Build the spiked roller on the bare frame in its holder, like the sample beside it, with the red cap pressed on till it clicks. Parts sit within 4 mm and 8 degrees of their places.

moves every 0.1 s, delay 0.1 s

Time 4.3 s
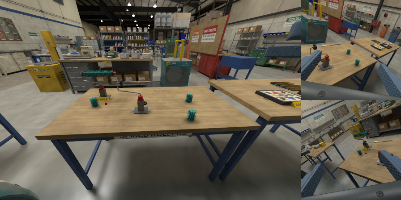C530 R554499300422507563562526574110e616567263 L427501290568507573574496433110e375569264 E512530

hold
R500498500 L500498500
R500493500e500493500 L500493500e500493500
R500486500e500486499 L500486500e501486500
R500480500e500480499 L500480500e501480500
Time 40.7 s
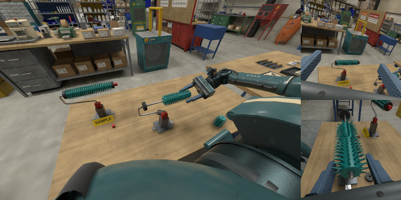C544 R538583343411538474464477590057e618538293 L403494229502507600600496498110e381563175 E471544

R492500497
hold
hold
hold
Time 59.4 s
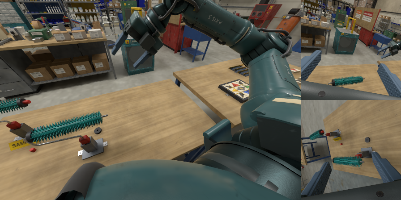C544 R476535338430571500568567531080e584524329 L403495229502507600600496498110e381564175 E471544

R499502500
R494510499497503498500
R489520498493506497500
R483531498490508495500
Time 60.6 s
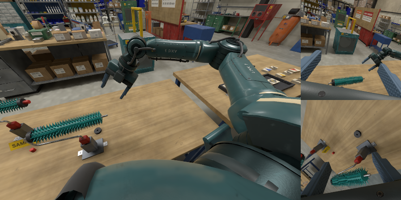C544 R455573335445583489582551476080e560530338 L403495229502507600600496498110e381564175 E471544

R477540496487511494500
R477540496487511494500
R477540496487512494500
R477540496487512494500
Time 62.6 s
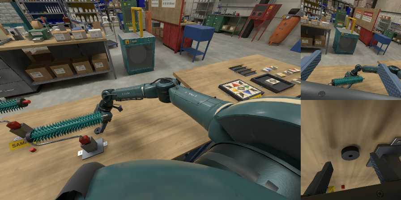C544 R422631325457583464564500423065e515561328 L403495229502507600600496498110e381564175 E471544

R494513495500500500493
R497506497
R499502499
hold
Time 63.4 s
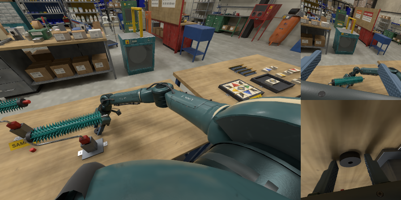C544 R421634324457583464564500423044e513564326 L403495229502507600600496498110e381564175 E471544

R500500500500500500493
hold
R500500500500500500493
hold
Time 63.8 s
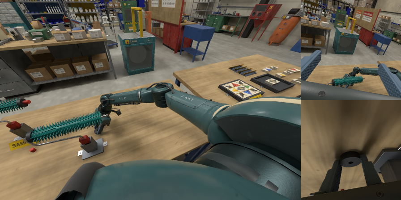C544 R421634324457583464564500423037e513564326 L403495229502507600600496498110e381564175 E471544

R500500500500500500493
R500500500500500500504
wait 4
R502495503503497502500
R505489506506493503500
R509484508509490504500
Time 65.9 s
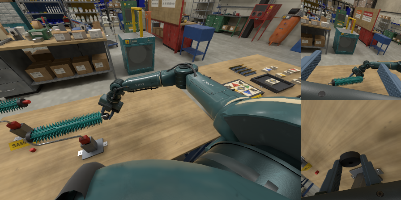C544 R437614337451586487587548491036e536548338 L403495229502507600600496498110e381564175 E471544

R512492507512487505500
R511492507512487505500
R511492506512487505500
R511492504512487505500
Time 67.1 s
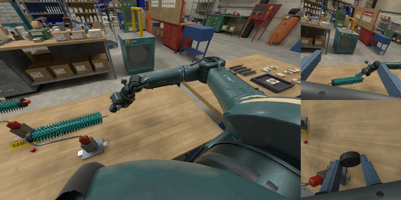C544 R450603339436577499557549565036e558543338 L403495229502507600600496498110e381564175 E471544

R507490492513487505500
R507490490513487505500
R507490489512487505500
R506490489512487505500
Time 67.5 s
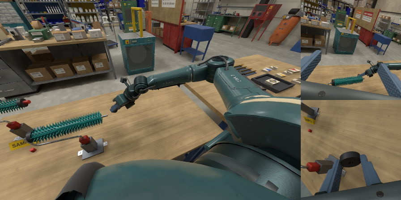C544 R453598335430571500539539583036e565542337 L403495229502507600600496498110e381564175 E471544

R506490489512486505500
R506489489512486505500e513494497
R507489490512487505500e512492497
R506489489512487505500
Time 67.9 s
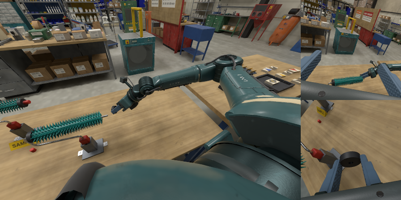C544 R455594331425566498518524595036e570540336 L403495229502507600600496498110e381564175 E471544

R506490488512487505500
R506490488512487505500
R507490489512487505500
R507490489512486505500
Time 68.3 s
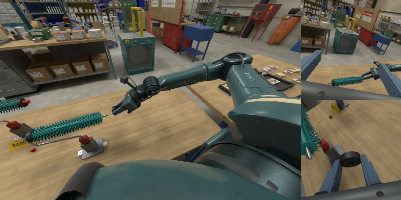C544 R458589326421561494498507600036e575538334 L403495229502507600600496498110e381563175 E471544

R507490488513486505500
R507490488513487505500
R507489488512487505500
R506489489512487505500e508492496
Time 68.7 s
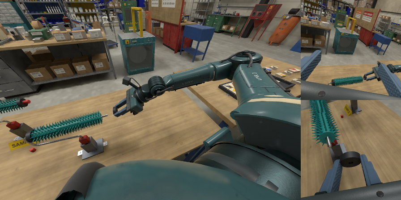C544 R461584321418556489478488597036e580536332 L403495229502507600600496498110e381563175 E471544

R506491489512487505500
R505493490510489504500
R504495493507492503500
R502496497
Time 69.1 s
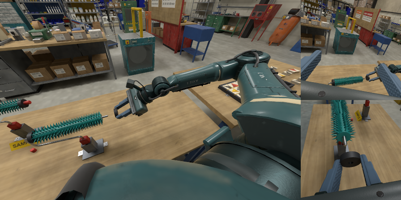C544 R464582317417553484465472589036e583536331 L403496229502507600600496498110e381565175 E471544

R501499499501499500500
hold
hold
R495500497
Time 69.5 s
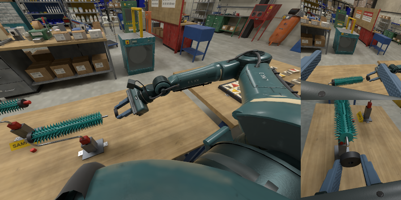C544 R464582316417553483464471589036e583536331 L403496229502507600600496498110e381564175 E471544

R490499494
R488499494
R490500496
R491501497
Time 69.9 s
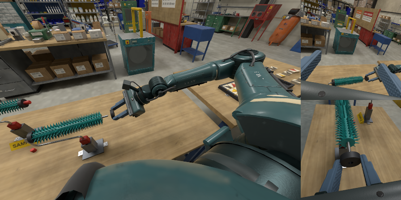C544 R460582314417553483464471589036e578536333 L403496229502507600600496498110e381564175 E471544

R492500497
R492500496
R491500496e491498504
R490500496
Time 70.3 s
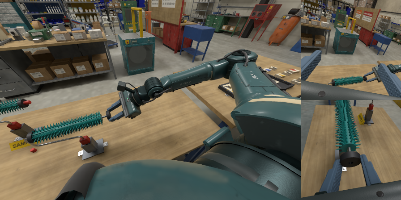C544 R456582313417553484464471589036e574536334 L403495229502507600600496498110e381564175 E471544

R488499496
R489500496
R492501496
R496501498
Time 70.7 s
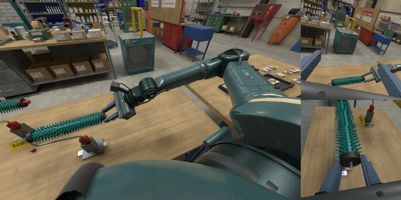C544 R452581311417553484464471589036e569536336 L403495229502507600600496498110e381564175 E471544

hold
hold
R499500500500500500522
R500501500
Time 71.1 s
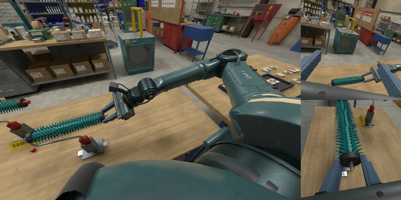C544 R451581311417553484464471589040e569536336 L403495229502507600600496498110e381564175 E471544

hold
hold
hold
hold
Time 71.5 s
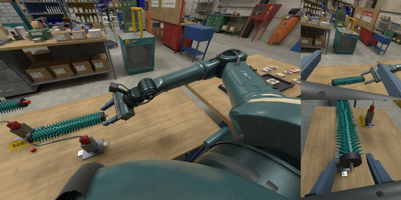C544 R451581311417553484464471589058e569537336 L403495229502507600600496498110e381564175 E471544

hold
hold
R506490500502498498500
R510480500504497496500
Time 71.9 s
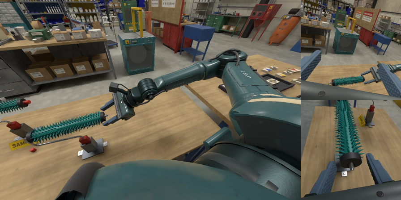C544 R452580311418554483463471588058e570535336 L403495229502507600600496498110e381564175 E471544

R500472499507495494500
R486470497509492491500e474466503
R472470496511491490500
R465471496511491490500
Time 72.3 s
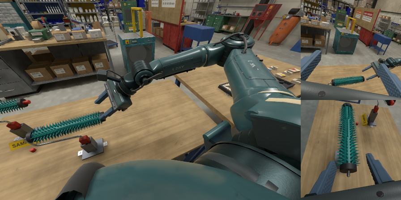C544 R448568310426566483450465579058e561521337 L403495229502507600600496498110e381564175 E471544

R463473496510492490500
R465474497510492491500
R472479497508494493500
R480485498506496495500
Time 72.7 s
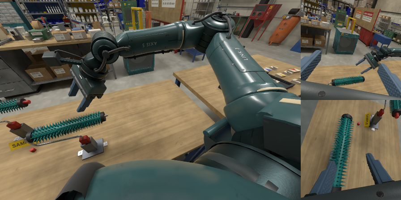C544 R433557309438577485437462568058e541512335 L403495229502507600600496498110e381564175 E471544

R490492499503498497500
R496497500
hold
hold
hold
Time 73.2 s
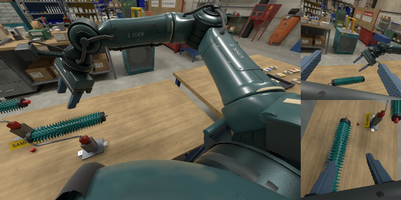C544 R430555309440579486435462565058e536510334 L403495229502507600600496498110e381564175 E471544

hold
B500501500
B500503500
B501506500
B501510500
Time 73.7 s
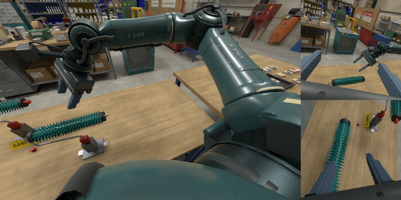C544 R430555309440579486435462566058e536510334 L403495229502507600600496498110e381564175 E471544

B502513500
B502516500
B502519500
R500500500 B502522500
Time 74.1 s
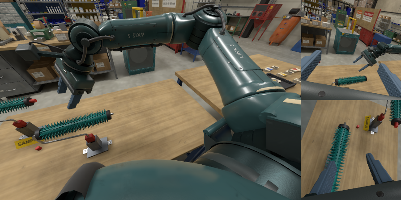C544 R430555308440579486435462566058e536510334 L403495229502507600600496498110e381564175 E471544

B503524500
B503527500
B503529500
B503531500
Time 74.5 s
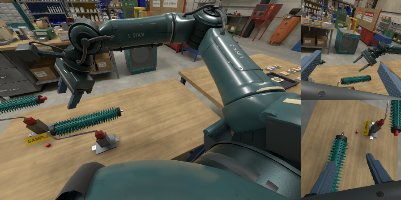C544 R431555309440579486435462566058e536510334 L403495229502507600600496498110e381564175 E471544

B504533500
B504535500
B504536500
B504538501
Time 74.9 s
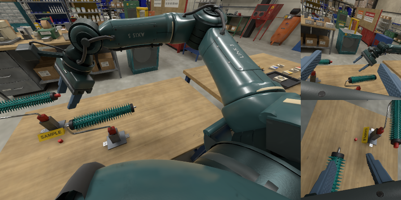C544 R431555309440579486435462566058e536510334 L403495229502507600600496498110e381564175 E471544

B505539501
B505539500
B504539500
B504540500
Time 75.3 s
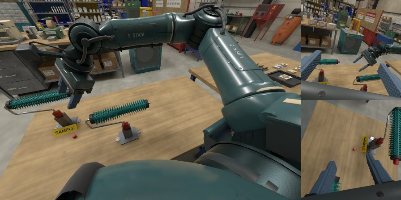C544 R431555309440579486435462566058e537510334 L403495229502507600600496498110e381564175 E471544

B504540500
B505539500
B505538500
B504537500
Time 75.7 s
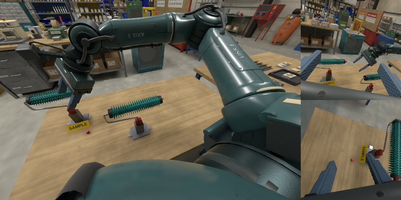C544 R431555309440579486435462566058e536510334 L403495229502507600600496498110e381564175 E471544

B504536500
B504535500
B504533500
B503531500
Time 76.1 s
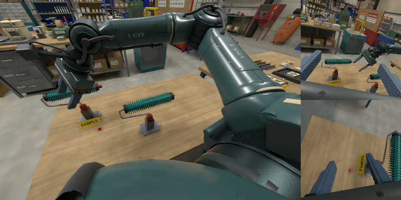C544 R431555309440579486435462566058e537510334 L403495229502507600600496498110e381564175 E471544

B503529500
B503527500
B503524500
B502521500
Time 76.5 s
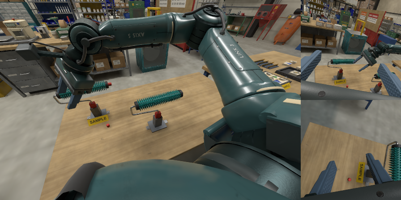C544 R431555309440579486435462566058e537510334 L403495229502507600600496498110e381564175 E471544

B502518500
B502515500
B501512500
B501509500
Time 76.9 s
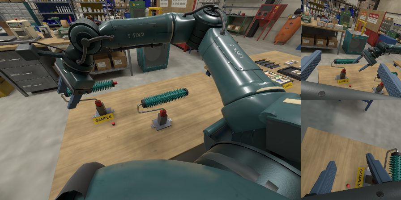C544 R431555309440579486435462566058e537510334 L403495229502507600600496498110e381564175 E471544

B501505500
hold
hold
hold
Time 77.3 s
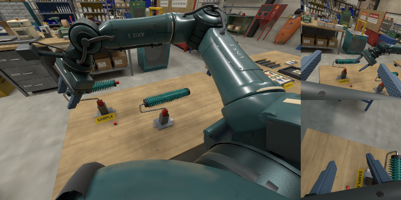C544 R431555309440579486435462566058e536510334 L403495229502507600600496498110e381564175 E471544

hold
hold
hold
R502508503503497498500
R504518506506494495500
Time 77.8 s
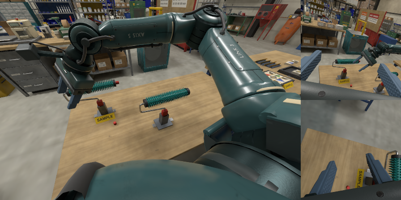C544 R431556309441580487433462564058e536511334 L403495229502507600600496498110e381564175 E471544

R505527510508492493500
R507532512511491492500
R508535513512490491500
R508534513512489491500
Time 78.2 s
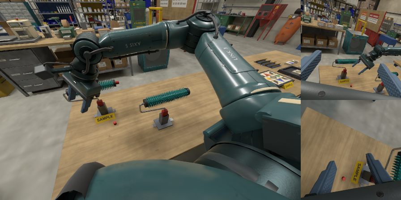C544 R434569314453588492421462548058e533514335 L403495229502507600600496498110e381564175 E471544

R507534513511489491500
R508535514512489491500
R508534513512489491500e487504498
R508534513512489490500e486503497
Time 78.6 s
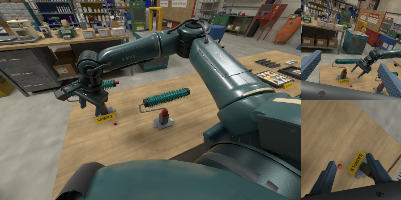C544 R437584319465594501410467527058e528517334 L403495229502507600600496498110e381564175 E471544

R507533513512489490500e485505497
R507534514512489491500e485507497
R507533515512490491500
R507533514512490491500
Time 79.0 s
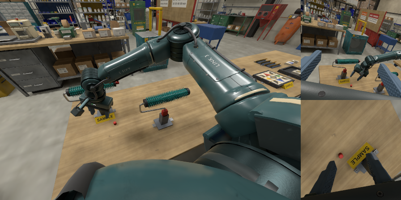C544 R440599325478597513403477507058e521519333 L403495229502507600600496498110e381564175 E471544

R507533514512489491500
R507533514511489491500
R507532514511489491500
R507530513511490491500
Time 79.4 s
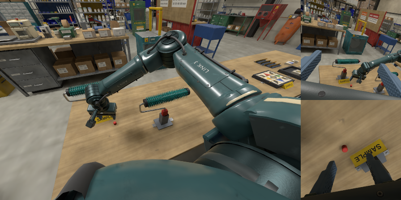C544 R443613331488596527401491488058e515524331 L403495229502507600600496498110e381564175 E471544

R505524510509492493500
R503517507507494495500
R502509504
hold
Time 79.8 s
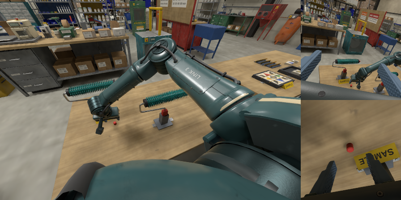C544 R445621335492593535402500478058e510528330 L403495229502507600600496498110e381564175 E471544

hold
hold
R499511501500500500492
R498522502
R498527504500500500492
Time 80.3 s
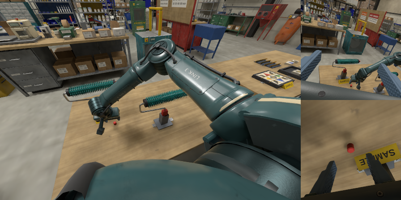C544 R445624335492593535402500478051e509531330 L403495229502507600600496498110e381564175 E471544

R498525507500500500492
R499520507500500500492e500521500
R499514505500500500494e502519501
R500508503
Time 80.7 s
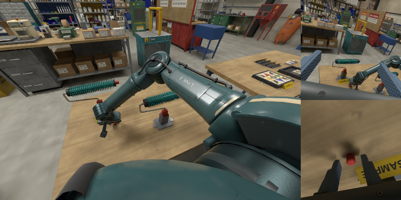C544 R444634337493593535402500478036e509540329 L403495229502507600600496498110e381564175 E471544

hold
hold
R500499500500500500492
hold
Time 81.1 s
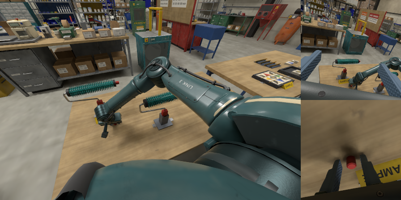C544 R444635338492593535402500478032e509541329 L403495229502507600600496498110e381564175 E471544

R500500500500500500492
hold
R500500500500500500492
hold
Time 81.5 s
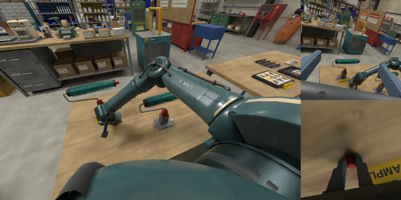C544 R444635338492593535402500478018e509541329 L403495229502507600600496498110e381564175 E471544

hold
hold
R500500500500500500492
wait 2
R500487500498501502500
R503473501496502504500
R511462504493505506500
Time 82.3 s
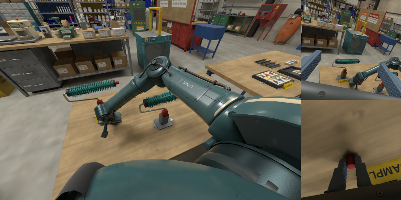C544 R444631338491594534402498479017e512537331 L403495229502507600600496498110e381564175 E471544

R521459508490507507500
R530463514488508508500
R538472518487508509500
R542477520487508509500
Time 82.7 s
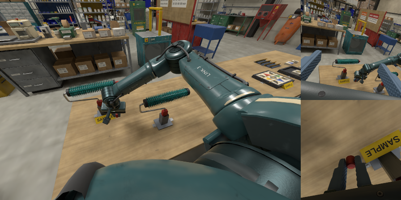C544 R454615343483596521402485491017e534529338 L403495229502506600600496498110e381564175 E471544

R544479521487508509500
R544479521487508509500
R543480520487508509500
R543479521488508509500e554502489
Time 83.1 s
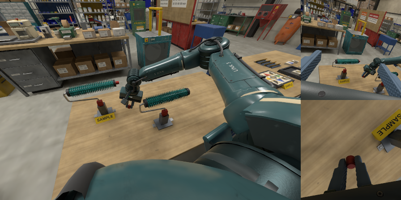C544 R473606351471596505405471507017e562529337 L403495229502506600600496498110e381564175 E471544

R543479521488508509500e549502486
R543478521487508509500
R543478521487507509500
R544479521488507508500
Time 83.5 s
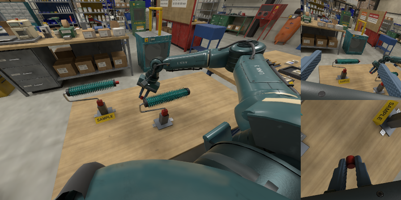C544 R491596360458590492411461524017e582531331 L403495229502506600600496498110e381564175 E471544

R543478521488508508500
R543478521487508509500
R543478521487508509500
R544479519487508509500
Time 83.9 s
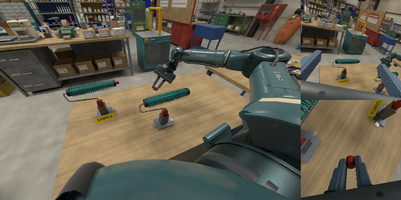C544 R510587370445581481421456542017e592533325 L403495229502507600600496498110e381564175 E471544

R544480516487508509500e512500490
R543484510487509510500
R542487504487509510500
R541492497486509510500
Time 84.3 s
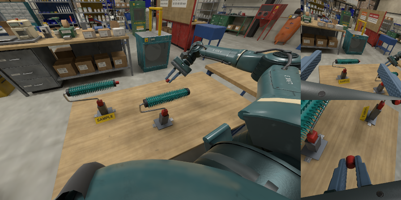C544 R529579375431568475434456560017e598535320 L403495229502507600600496498110e381564175 E471544

R540495491486508510500
R538499484486508510500
R537502478487509509500
R535506471487509509500
